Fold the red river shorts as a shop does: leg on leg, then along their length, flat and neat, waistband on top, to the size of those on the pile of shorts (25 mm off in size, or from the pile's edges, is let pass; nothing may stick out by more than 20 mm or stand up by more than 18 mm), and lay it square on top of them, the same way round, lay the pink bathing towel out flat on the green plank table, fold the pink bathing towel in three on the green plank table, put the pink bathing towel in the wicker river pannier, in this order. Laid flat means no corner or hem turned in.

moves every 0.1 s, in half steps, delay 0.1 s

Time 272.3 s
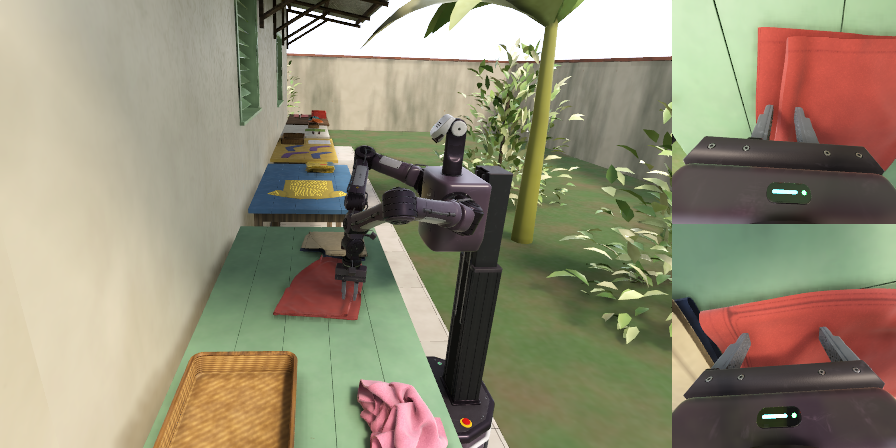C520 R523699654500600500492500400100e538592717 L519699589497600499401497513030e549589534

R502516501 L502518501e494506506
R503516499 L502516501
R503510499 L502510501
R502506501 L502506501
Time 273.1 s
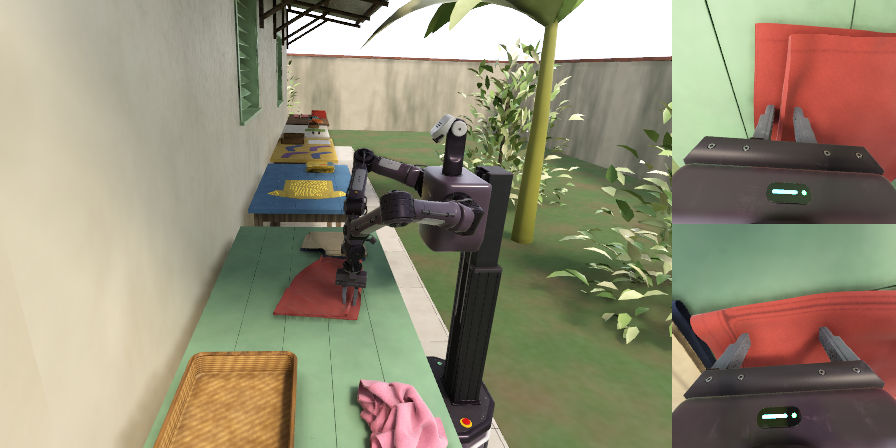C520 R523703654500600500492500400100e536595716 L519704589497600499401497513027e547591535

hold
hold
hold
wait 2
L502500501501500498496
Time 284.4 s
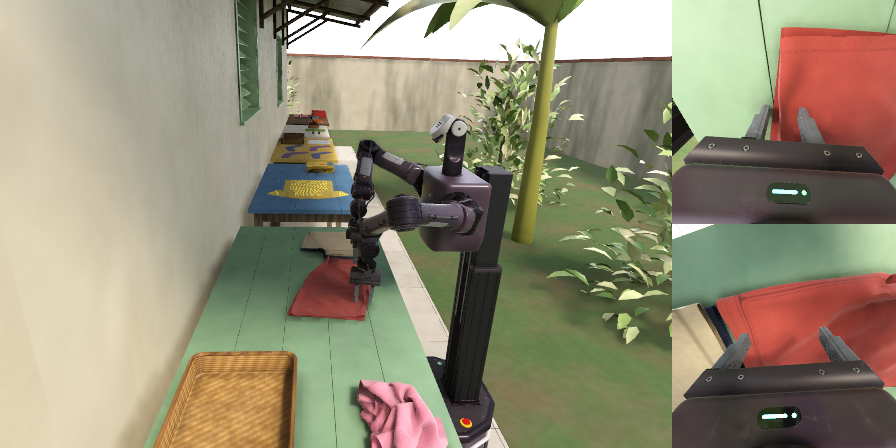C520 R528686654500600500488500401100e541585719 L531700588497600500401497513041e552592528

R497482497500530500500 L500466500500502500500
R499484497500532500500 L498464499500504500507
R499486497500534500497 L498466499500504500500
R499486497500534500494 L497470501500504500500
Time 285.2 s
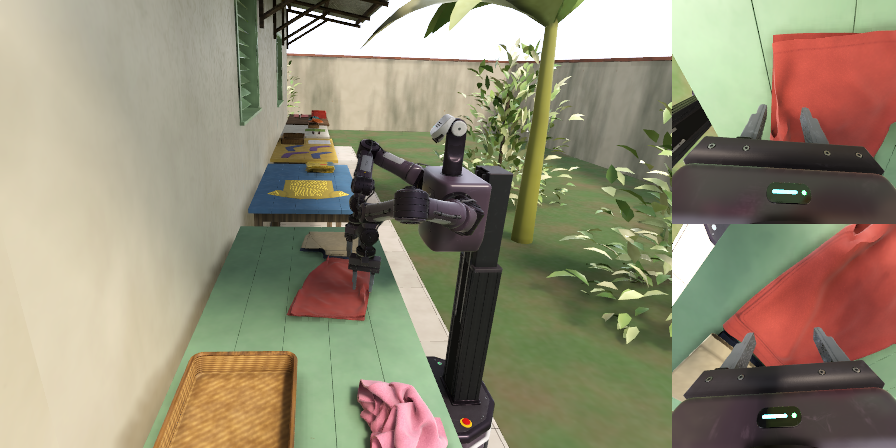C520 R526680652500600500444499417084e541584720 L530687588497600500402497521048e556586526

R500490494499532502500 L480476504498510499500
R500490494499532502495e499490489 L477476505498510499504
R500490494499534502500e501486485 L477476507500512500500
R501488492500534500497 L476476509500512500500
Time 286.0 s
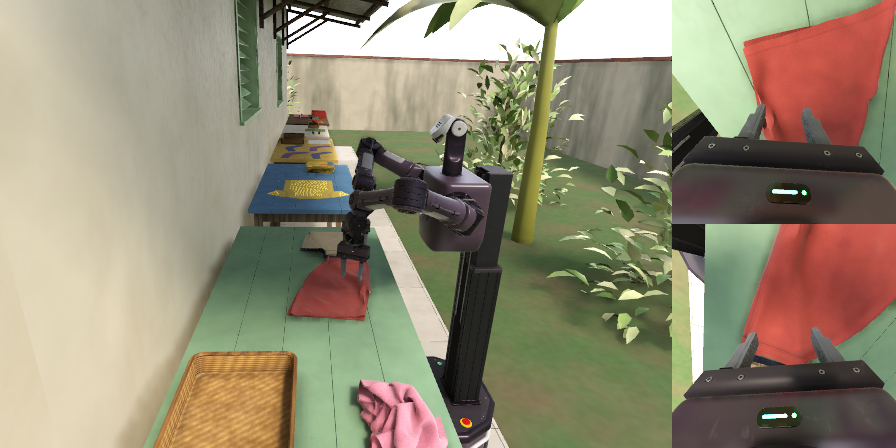C520 R525676648498600500410498457076e541581716 L519677591497600500407497537052e555579531

R499494489499534502500 L478490510500512500500
R499496489499534502500e496496486 L478492510500512500500
R501498490497532501500e497496491 L480496510500510500500
R502498488496532501496e496502494 L484498511500510500500
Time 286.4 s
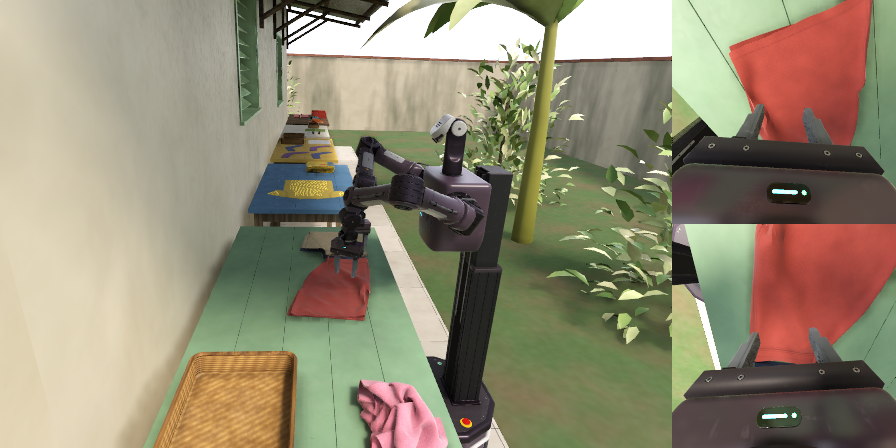C520 R525675646496600500402497482071e541580714 L513675593497600500411498545056e553578535

R502500486494532500500 L486498512501510498500
R501500485494532500500 L486500512501510498500
R501498485494534500500 L486500512501510498500
R501498484496532501496 L486500512501510498500
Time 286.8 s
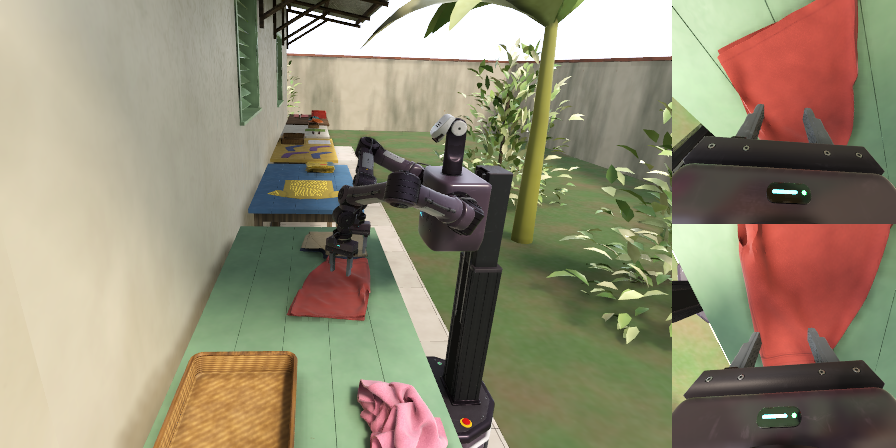C520 R524675643496600497400496507067e540582714 L509675596498600500414498552056e551578539

R502498482496532501500 L487498515503510499500
R500498481494532500500 L487498515503510499500
R500500481494532500500 L486498517501512498500
R502500482494534500495 L486500517501512498500
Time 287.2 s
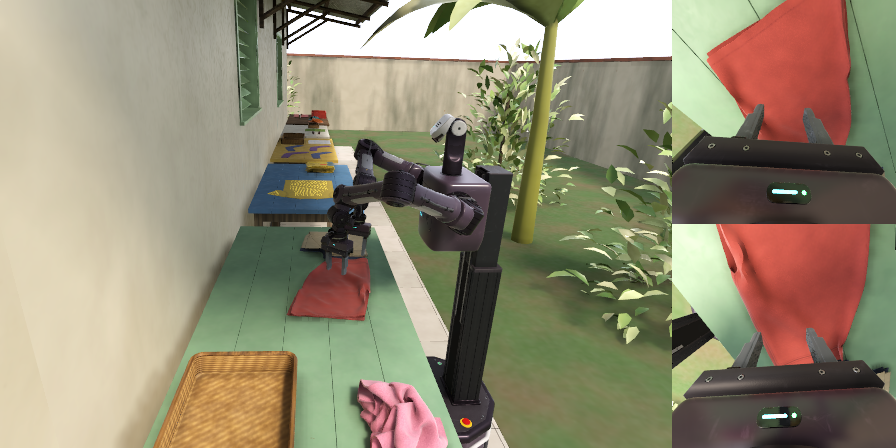C520 R524675639495600494405497532063e538584713 L506675599500600502419499558056e548578542

R500500481495534503500e495502490 L486500518500510500500
R501500479495532503500 L488500517500510500500
R502498480494528500500 L491498516501510498500
R502498482494526500500 L491498516503508499500
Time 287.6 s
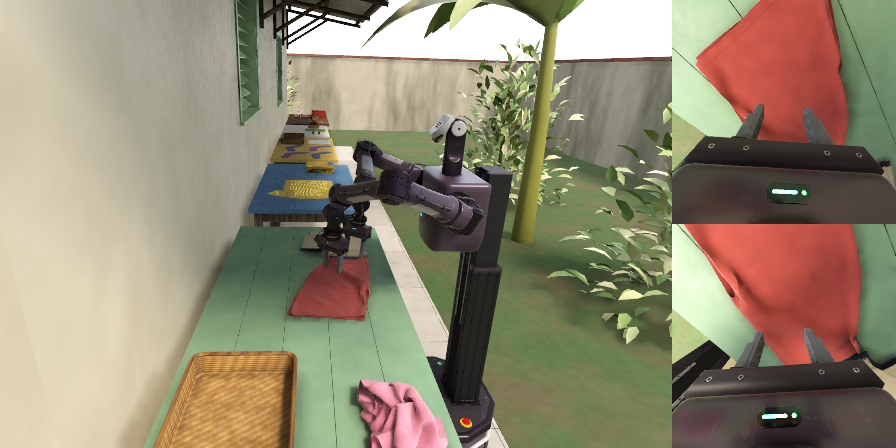C520 R524675635492599492417498556058e537585710 L502675603501600502424500565056e546578547

R501500485496520501500 L494500513503506499500
R501500490498514499497 L498500508500504500500
R504498495500508500497
R503498499500502500497
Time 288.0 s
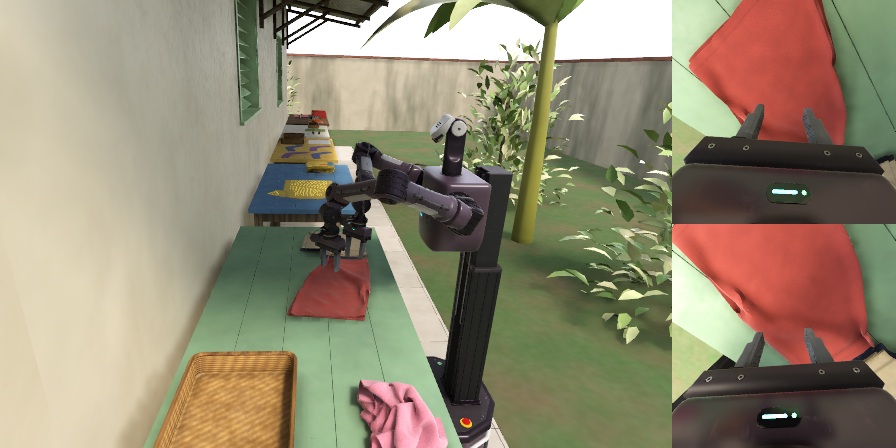C520 R524675631491599490427500568058e536586709 L500675605503600503428500569056e545579550

R502498501500498500497 L503498499500500500500
hold
hold
R502500501
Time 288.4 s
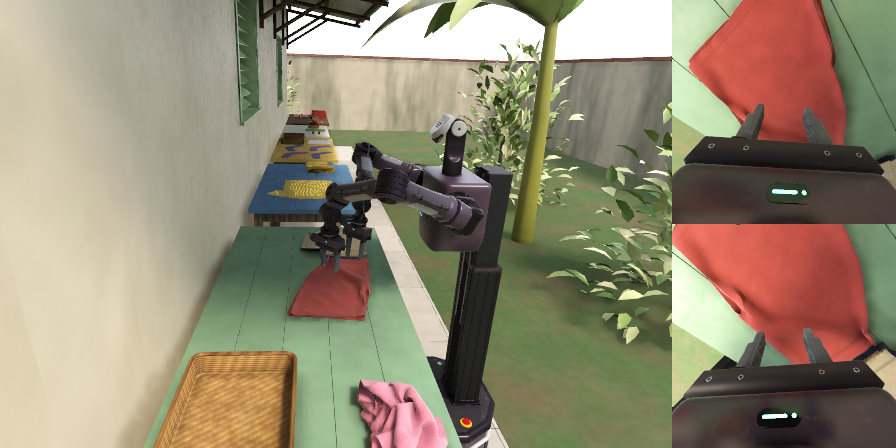C520 R524675631491599490427500569055e536586708 L500675605503600502428500569056e545579550

L502498501
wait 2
B500501498
B501503490
B502507479
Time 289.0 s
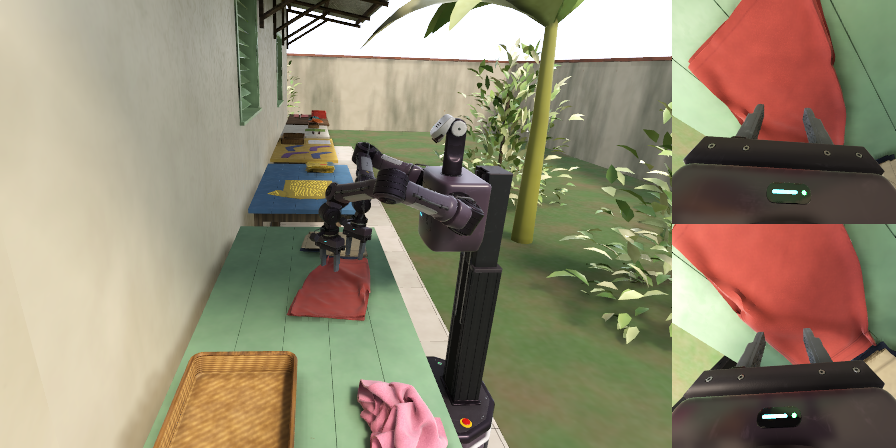C520 R524675632491599490428500569055e536586709 L500675606503600502428500569056e545579551

B502511468
B503514459
B504517450
B505519442
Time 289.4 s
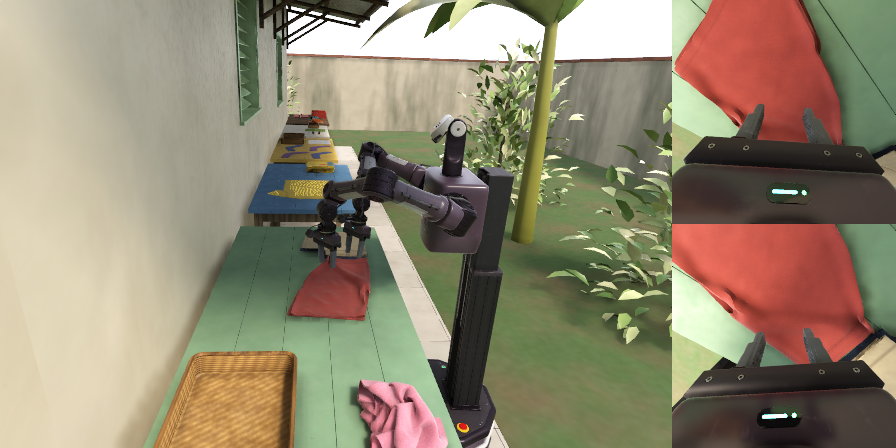C520 R524675637490599491436500577055e543586712 L497675614503600502436500577056e537579554

B506521436
B507523431
B507524427
B507525424
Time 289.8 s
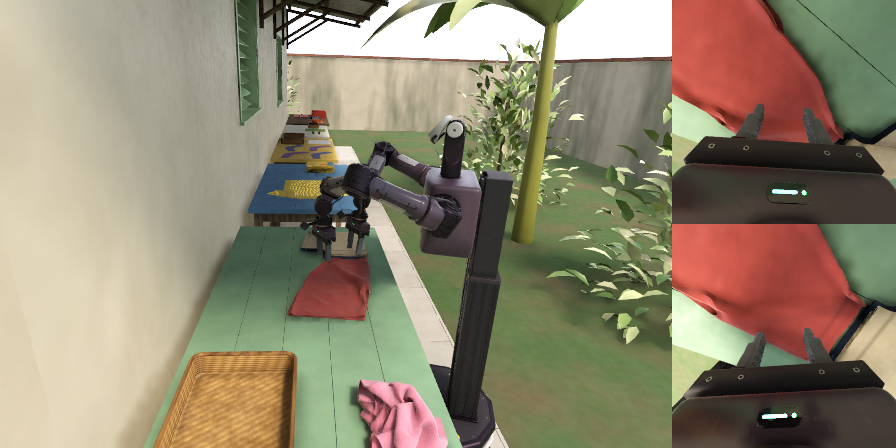C520 R524675648488599493453500588055e558586717 L494675631503600501453500588056e521579563

B507525423
B507525424
B507524427
B507523431
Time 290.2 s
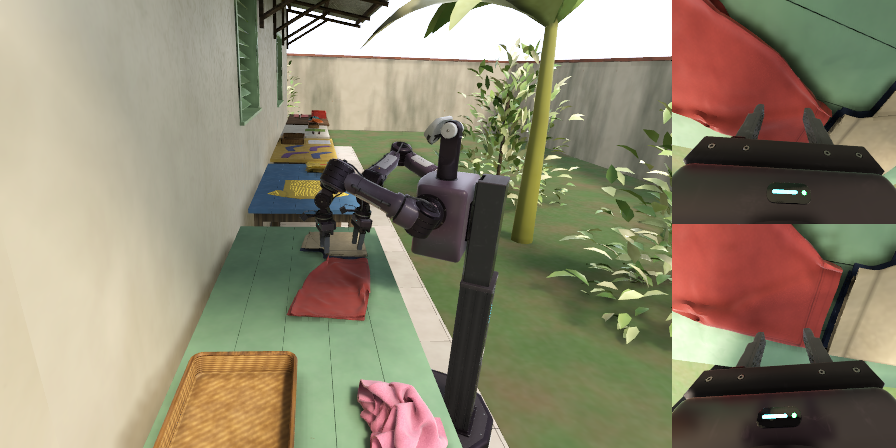C520 R529675660487599496475500597055e578586719 L495675650504600500475500597056e505579578

B506521436
B505519443
B504517451
B503514460
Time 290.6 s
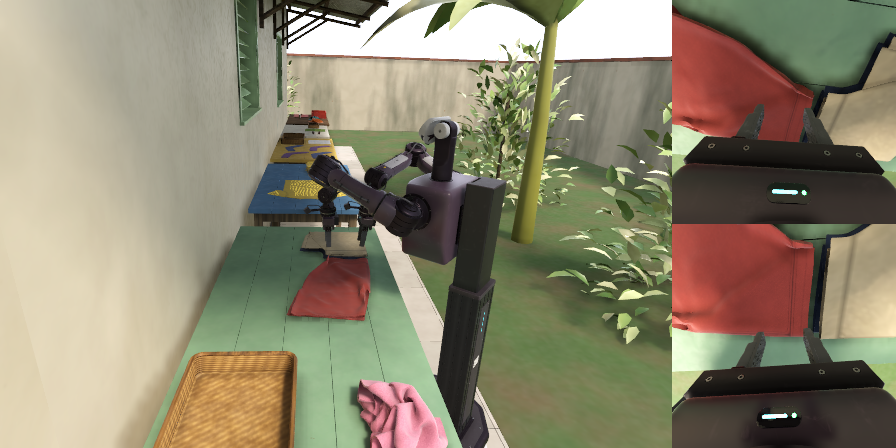C520 R533675668487599499494500600055e594586717 L498675665504600500494500600056e495579593

B502510469
B502506479
B501503490
hold
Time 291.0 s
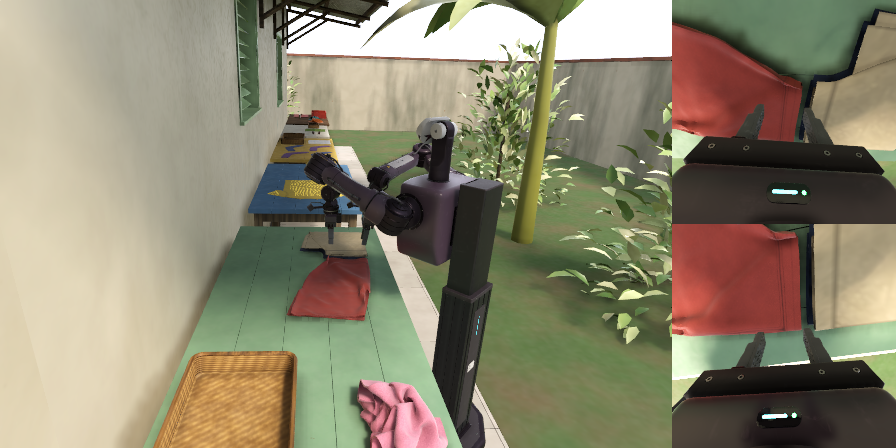C520 R536675672486599500502500600055e602586714 L501675672504600500503500600056e491579602

hold
R503504499 L503504499
R502512501498500499500 L504512499
R499524502497500497500 L506524502497500501500
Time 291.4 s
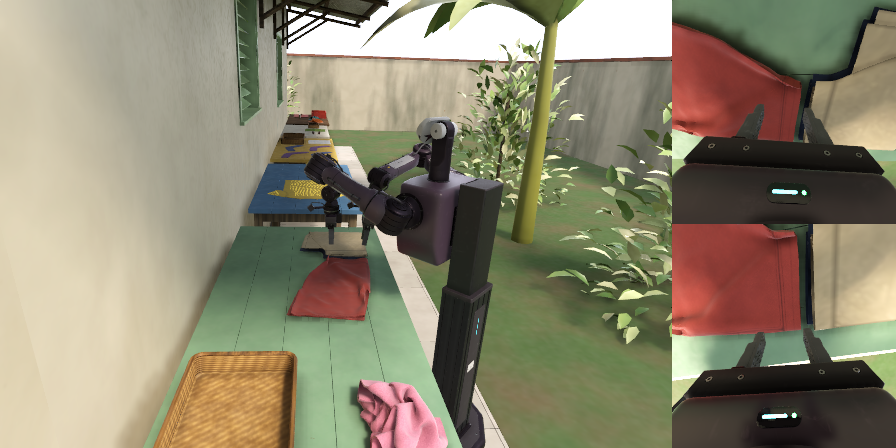C520 R537676672487599500502500600055e602586714 L502676672504600500503500600056e491579602

R499530504497500497500 L508532502496498501500
R500536506497498497500 L510536503496498499500
R500538506495498496500 L510536503496500499500
R501538504 L510538503496500501500
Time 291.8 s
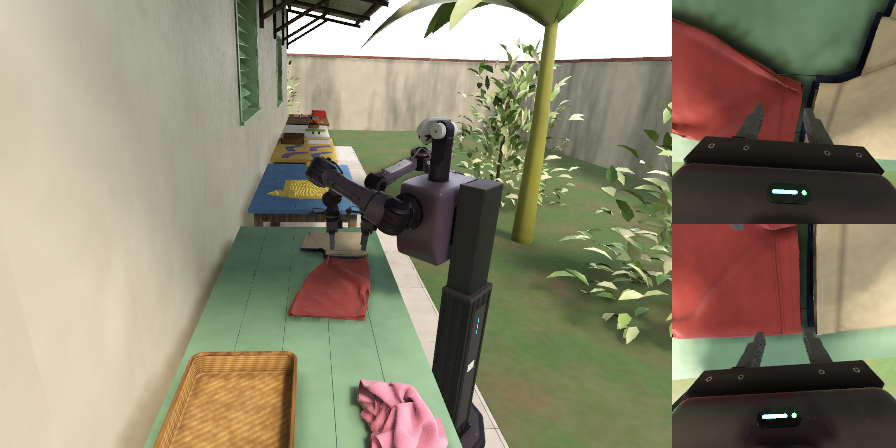C520 R536683673490599497502503600055e601591715 L503683673504600497502503600056e491583606

R501538504496500499497 L509538505
R501536504495500496500 L510536503497498501500
R499532504495500496500 L508534501497498501503
R501524503e492510498 L506524502498500499500
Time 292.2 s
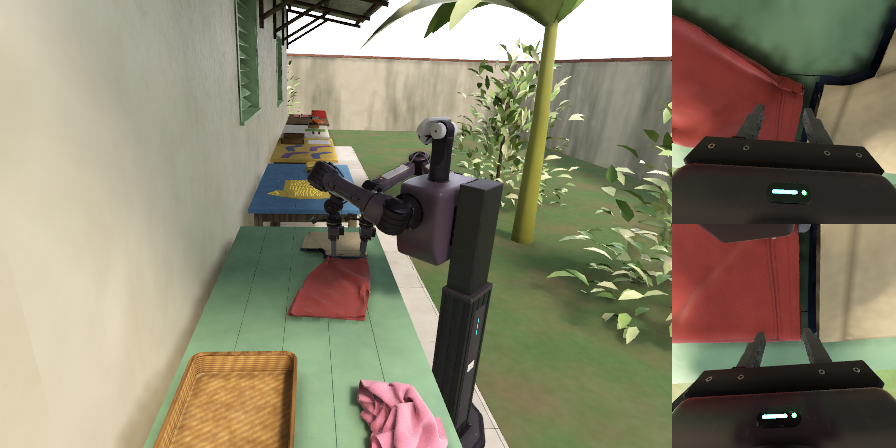C520 R536692674492599493501507600052e600596716 L505692674503600494501506600056e492588611

R502516501 L504514501498500499500
R501506498500500500500 L503506499
L503500497500500500503
hold
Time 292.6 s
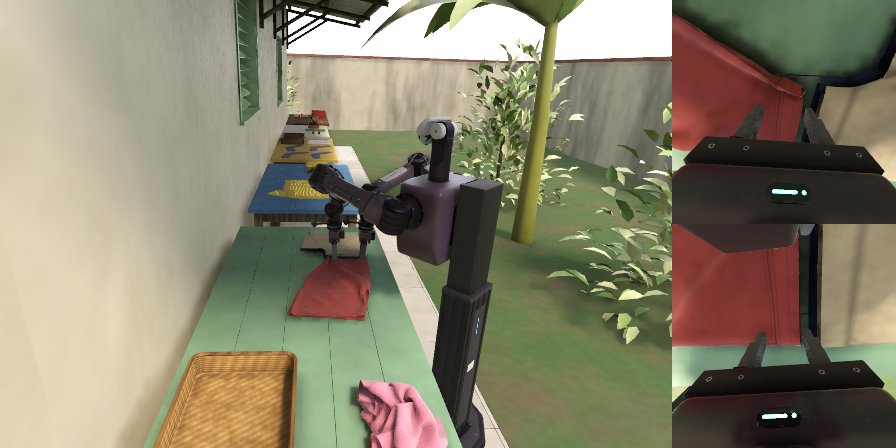C520 R536695675493599492501508600052e599598716 L505695675504600493501507600059e493591613

L501498498
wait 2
R501502498 L501502496
R501504498500500500503 L502506494502500501504
R501508496 L500510494
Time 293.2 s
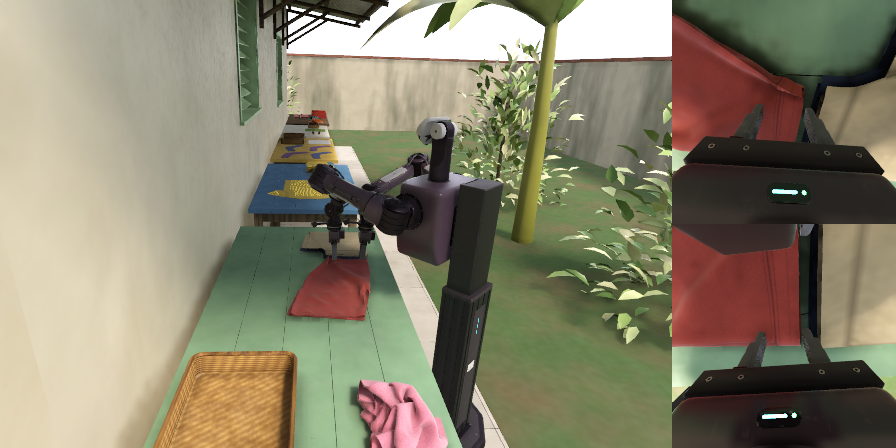C520 R536696675493599492501508600052e599598716 L505696674504600493501507600059e493591613

R501512496500500500504 L500512494500500500509
R501516496 L502514494500500500500
R501516496 L502516494
R501516498 L501516496
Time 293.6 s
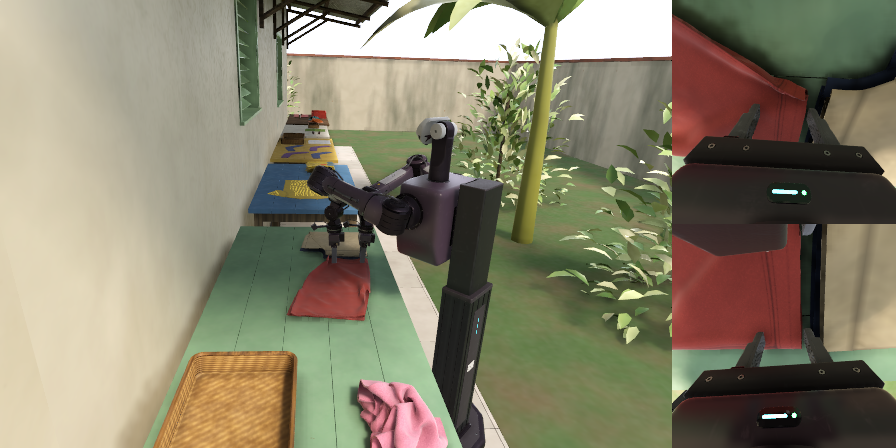C520 R536699675493599492502508600056e598599716 L505699673503600493501507600068e492593613

R501516498 L501516496e504506508
R503516499 L501516498
R503514499 L501514498
R501510498 L501510498
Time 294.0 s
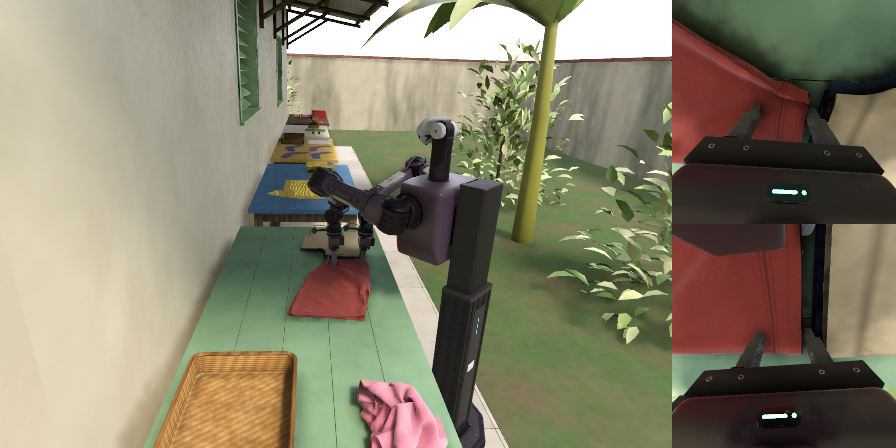C520 R536703674493599492501508600056e597602716 L505703673503600493501507600068e493594614

R501508498 L501506498
hold
hold
L501504498500500500500
R501504498500500500500
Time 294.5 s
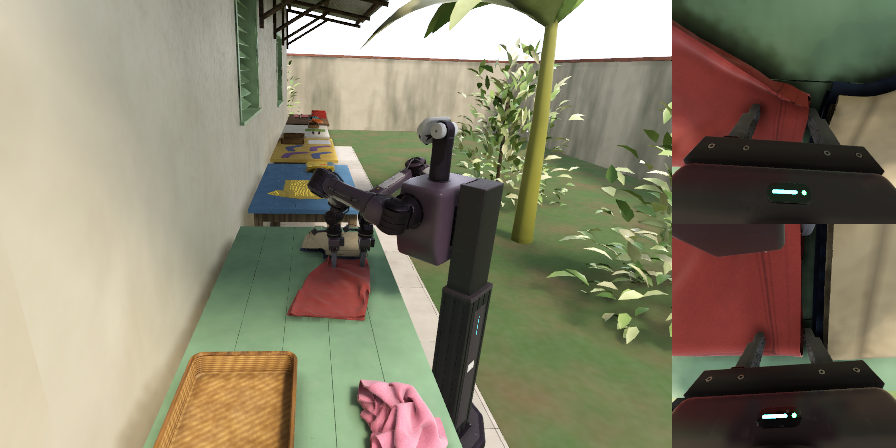C520 R536703674493599493501508600056e597603716 L505704673503600494501506600068e493595614

hold
hold
R501504498500500500493 L501502498500500500491
hold
hold
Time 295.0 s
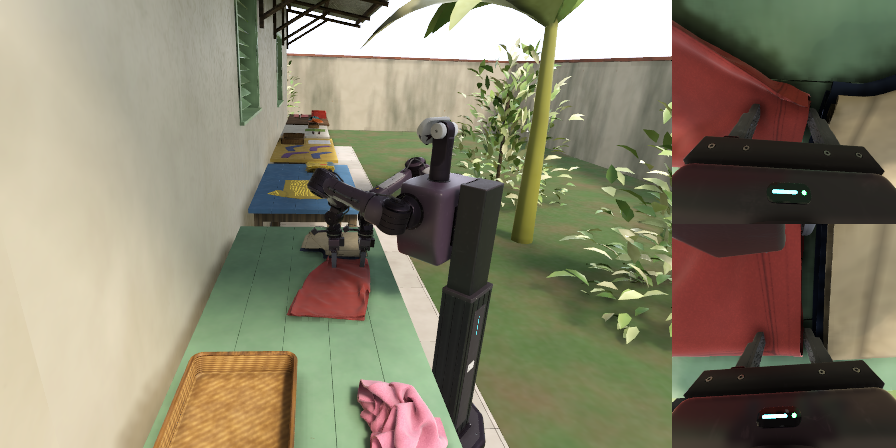C520 R536704674493600493501507600056e596603715 L505704673503600494501506600068e492595614

R501502498500500500504
hold
L501502496
R503502497499500502495 L502502494498500499494
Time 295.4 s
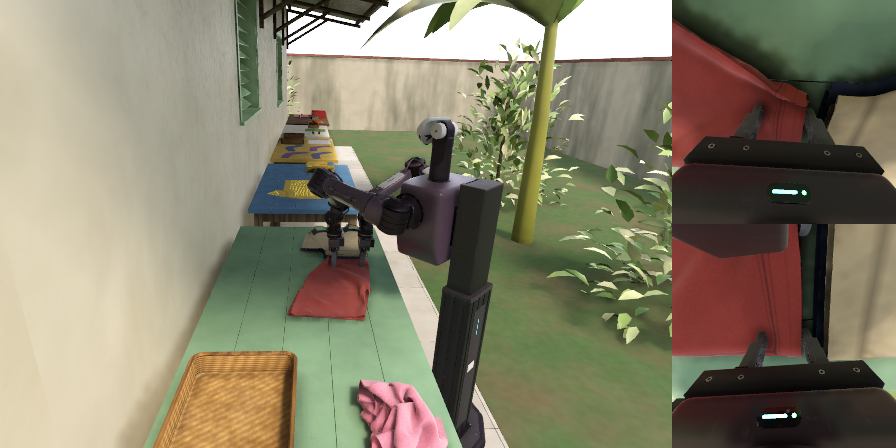C520 R536704674493600493501507600049e596603715 L505704673503600494501506600059e492595614

R502502494497500501500 L501502492
R502502492498500499490 L501502490498500499492
R501504492498500499500 L502502488
R501502492498500499491 L500502487497500501493
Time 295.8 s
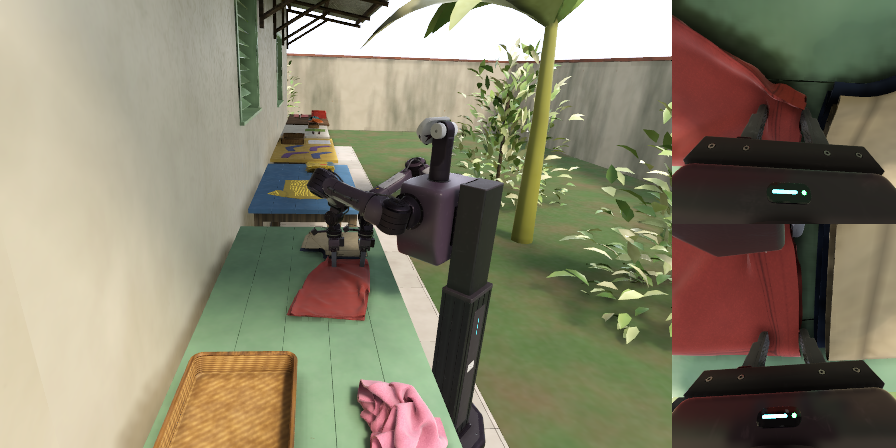C520 R536704674493599492501508600040e597603716 L505704673503600493501506600046e492595614

R503502490 L500502487496500501500
R502504492497500501495 L502502488496500499493
R502502492496500501500 L502502488496500499500
R502502492496500499494 L502502488496500501493
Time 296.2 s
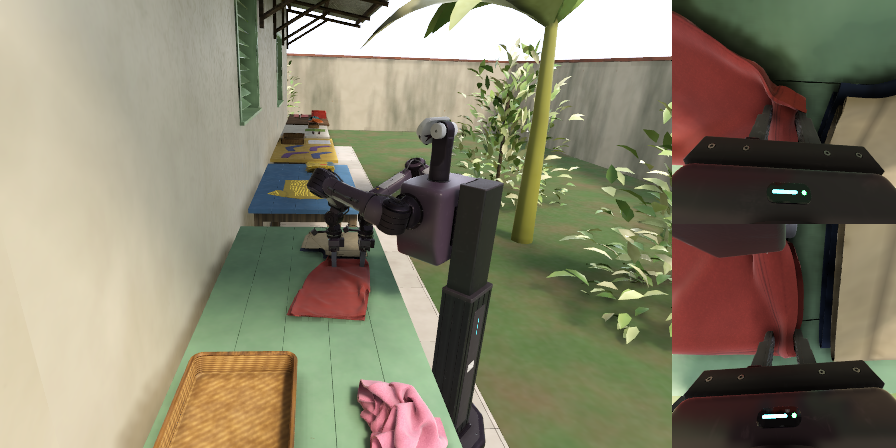C520 R536704672493599490501510599027e597603716 L505704671503600492501508600033e492595613

R501502492496500499500 L500502487496500501500
R502502492496500501494 L499502489496500501492
R502502492496500501500 L500502487494500500500
R502504492494500500493 L501502490494500500492
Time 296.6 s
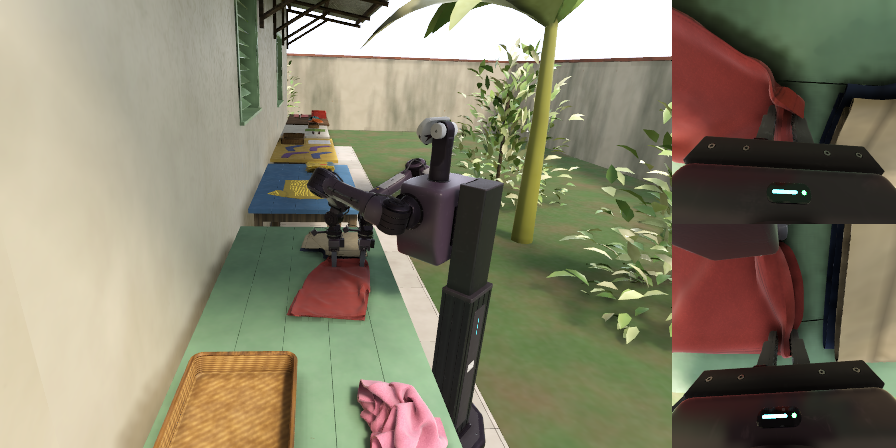C520 R536703671493599487501513599017e598604716 L505704669503599489501511599020e492595614

R502502492492500499500 L501502490494500500500
R503502490492500499495 L502500488492500499492
R501504490494500500500 L500500487489500501500
R503502490 L500500487489500501493
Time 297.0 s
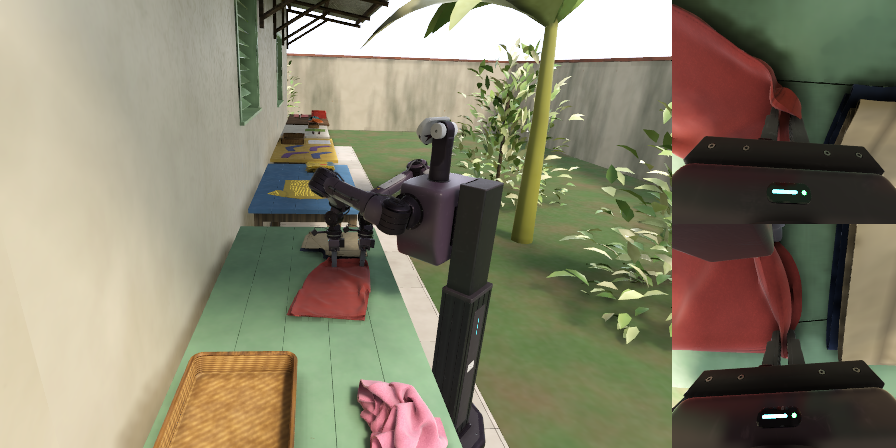C520 R536703670493598481501519598009e599605717 L505704667503599484501516599013e494595615

R502502492498500499500 L501500490496500501493
L501500492498500499493
hold
R504502495
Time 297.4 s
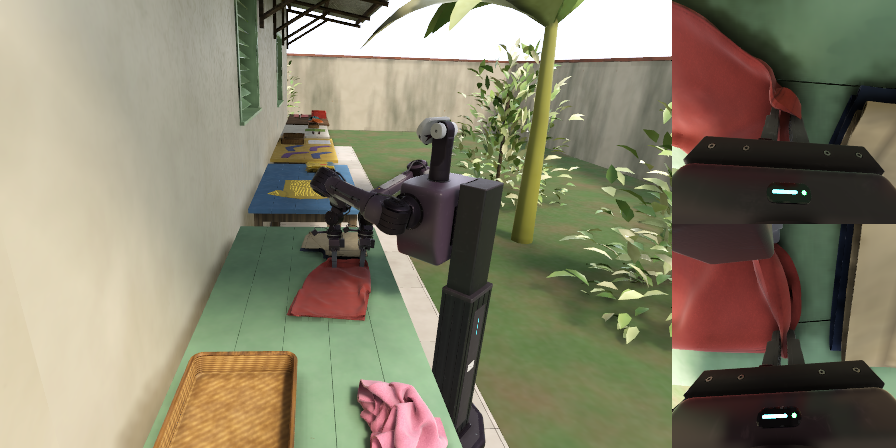C520 R535703669492598480501521598008e599606717 L505703666503598479501521598013e495595617

hold
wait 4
R503500497 L499498496
R504496495 L500494494
R502490492 L500488494
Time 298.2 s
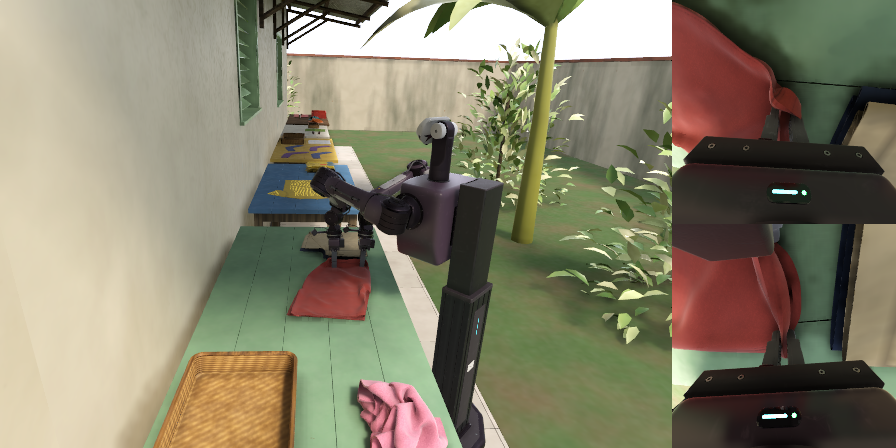C520 R536703669492598480501521598008e599605717 L505703666504598479501521598013e495595617

R502484492e495486496 L500482494
R502480492 L500480494
R501480492 L501478492
R501480492 L501478492
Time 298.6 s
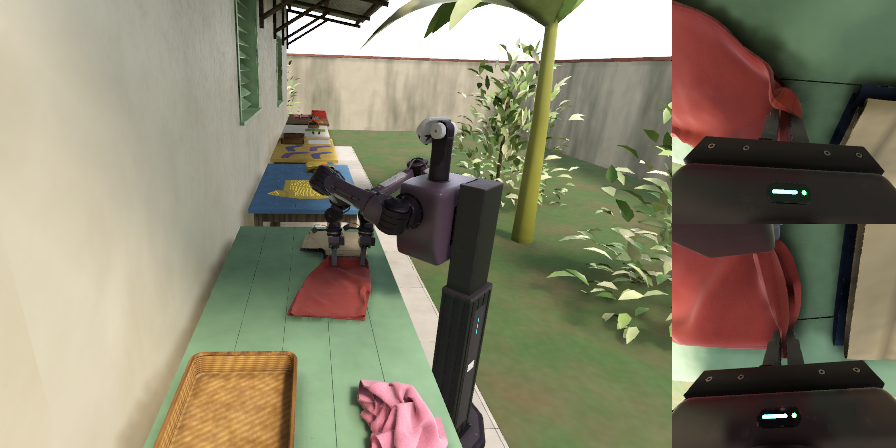C520 R536700667493598480501521598007e599603717 L505700665504598479501521598013e494593615

R501478492 L501478492
R502480492 L501480492
R502482492 L500482494
R502486494 L500486494
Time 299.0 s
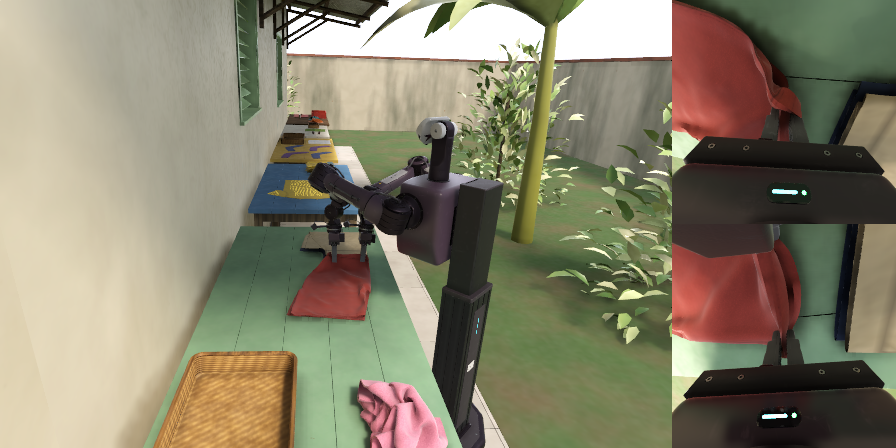C520 R536695666493598480501521598007e600601717 L505695663504598479501521598013e493590613

R501490496 L499490496
hold
L501498498
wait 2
R502496494 L502496494502500501500
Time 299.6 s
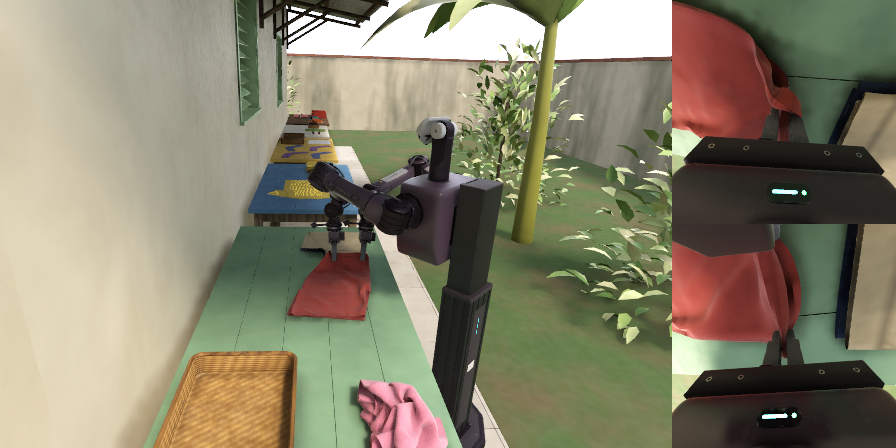C520 R536694666493598480501521598007e600600717 L505694663504598479501521598013e493589612

R501490490502500501500 L501492490
R501484484504500499500 L499484485504500501500
R501480479506500500500 L500480481506500500500
R499476477506500500500 L499478479506500500500
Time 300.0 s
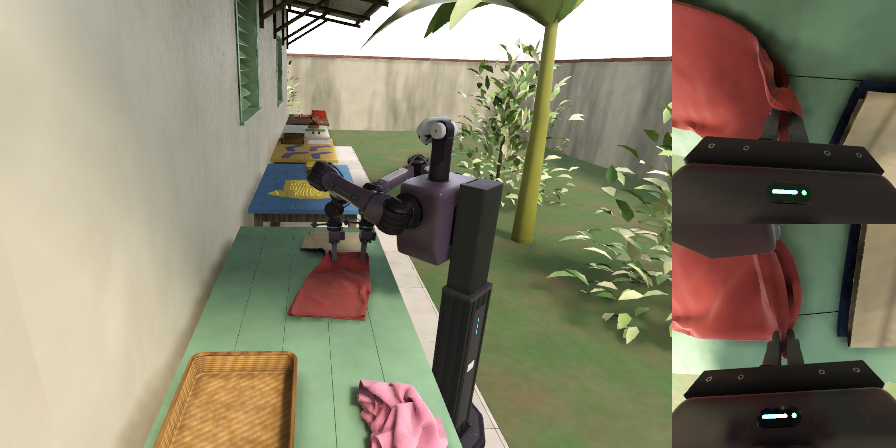C520 R536692664493598481501519598007e598599716 L505692661503598481501519598013e492587610

R500476475506502500500 L499478479506500500500
R500476475506502500500 L499476479506502500500e490480467
R500476475507500498500 L501476479506502500500
R500474475509502499500 L500476481508502501500
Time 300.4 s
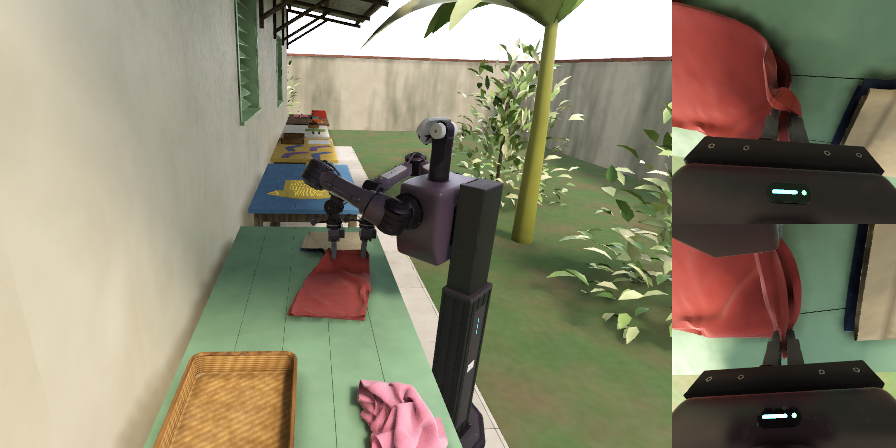C520 R535687659492599486502514599007e594596713 L505687657503599486502514599013e488583602

R498476474508502501500 L497476482509502499500
R495478475508502501500e475478479 L497478482507502498500
R496480480507502498500 L499482485506500500500
R499486485504500499500 L499486489506500502500
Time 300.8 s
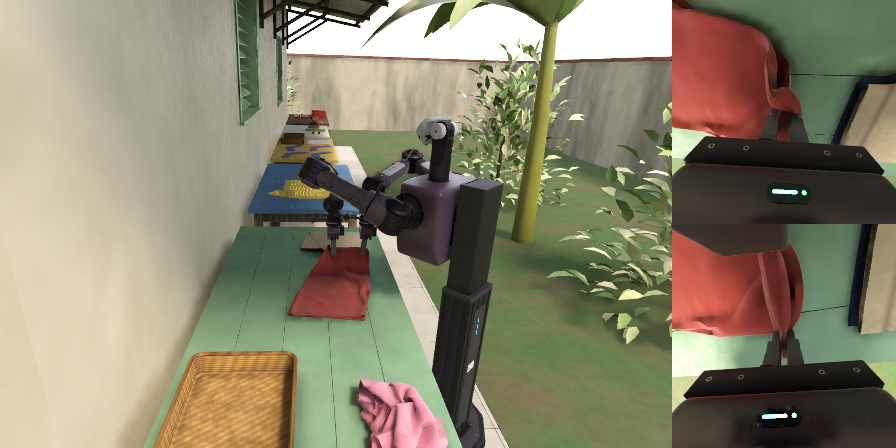C520 R534682653492599492503508600007e589592709 L504682653504600492503508600013e486581593

R499490489504500501500 L500490494
R502494494502500501500 L503494497
L503496499500500500500
hold
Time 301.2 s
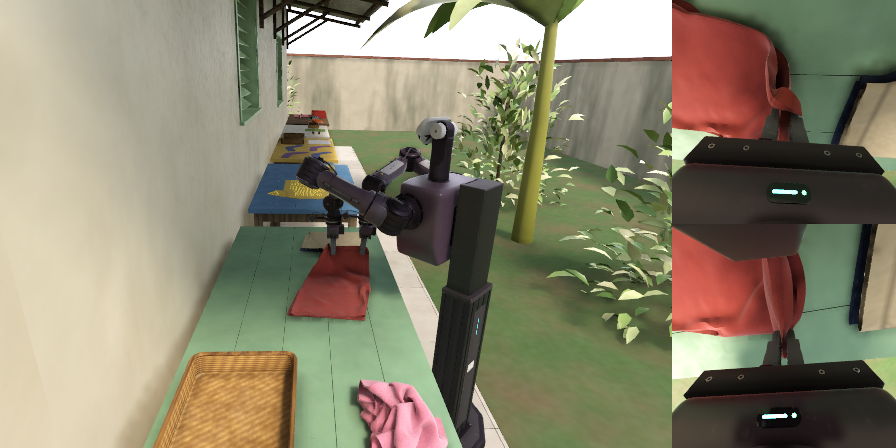C520 R534679651493600495504505600007e586590706 L504680651503600495504505600013e485580589

hold
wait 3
R504500501 L502498501
hold
hold
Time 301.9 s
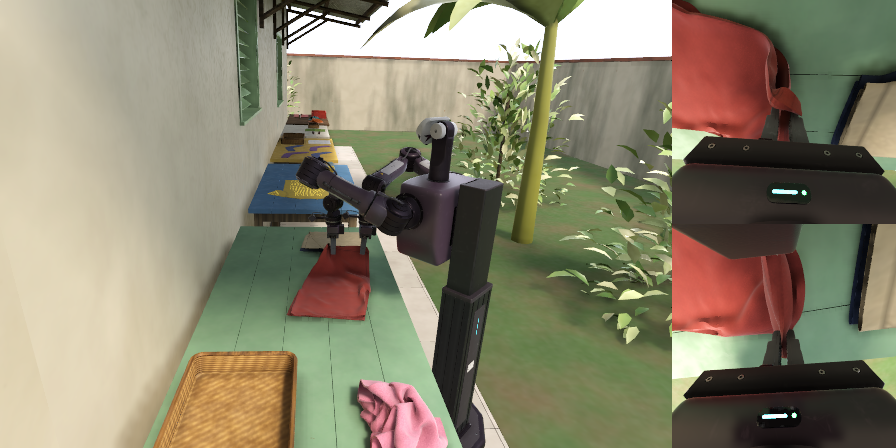C520 R534680651493600495504505600007e586590706 L504680651503600495504505600013e485580589

hold
B498502499
B493508499
B485516500
B477523501
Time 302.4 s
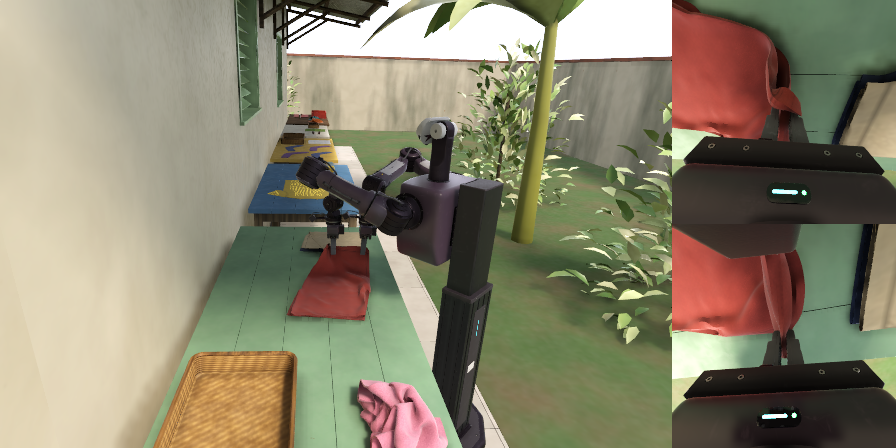C520 R534680650493600495504506600007e586590705 L504680650503600494504506600013e485580588

B470530501
B465536500
B460541500
B457544500
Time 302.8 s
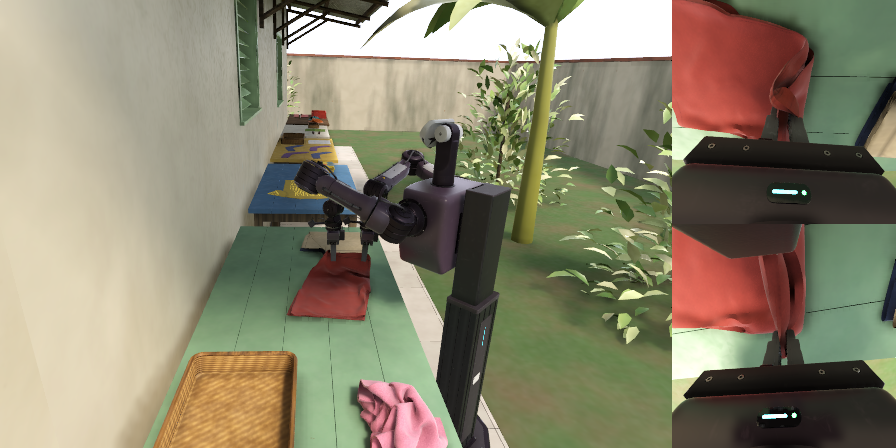C520 R534680631493600495504505600007e586590687 L504680631503600495504505600013e484579569

B456546500
B455546500
B456544500
B459542500
